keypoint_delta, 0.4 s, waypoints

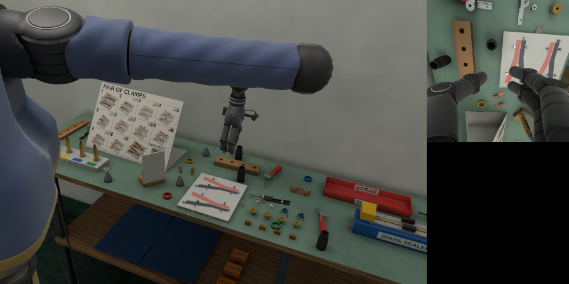R 110 701 1209, -4 100 -3, -37 -5 -93, 38, tips 0 -31 177, 15 30 178, -15 30 178. Base. Camera 863, 3 49 87, 100 -6 0

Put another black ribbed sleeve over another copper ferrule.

R550544495501499497505500505t500500500i500500500m500500500 B500500500
